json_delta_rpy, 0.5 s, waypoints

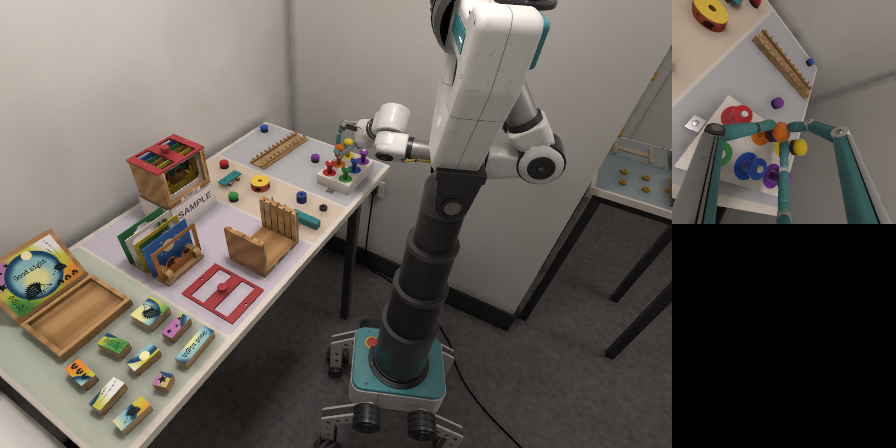R 262 -437 911, 50 -57 -65, -43 -82 38, 22, tips 0 -21 198, 10 5 198, -17 10 198. Base. Camera 180 680 1595, 5 -74 -68, -99 -11 4

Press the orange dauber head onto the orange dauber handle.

{"arm": {"position": {"x": 2.2, "y": -2.7, "z": -8.1}, "grip": 0.04, "thumb": {"thumb_x": 0.0, "thumb_y": 18.8, "thumb_z": -5.9}, "index": {"index_x": -21.7, "index_y": -12.8, "index_z": -9.9}, "middle": {"middle_x": 24.7, "middle_y": -16.8, "middle_z": -10.7}}, "base": {"forward": 0.1, "left": 0.0, "turn_left": 0.0}}
